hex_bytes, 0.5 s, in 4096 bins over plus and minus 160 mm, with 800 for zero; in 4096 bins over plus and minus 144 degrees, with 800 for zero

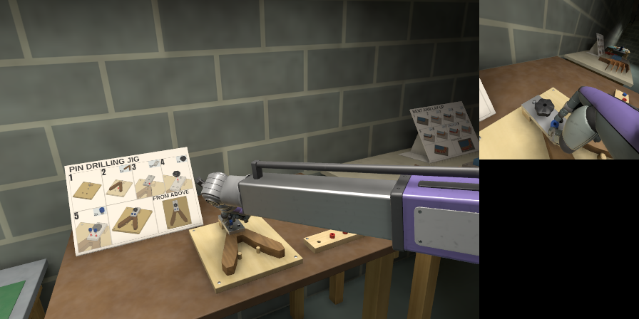R -58 457 800, -28 91 31, 74 0 67, 0, tips 16 33 122, 16 59 122, 7 33 71, -8 29 64, -17 31 57. Base. Camera 541, -2 31 95, 100 7 0

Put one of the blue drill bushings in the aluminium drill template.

7C27F688E800800800FFF800800800800800800800800800800800800800800800800800800
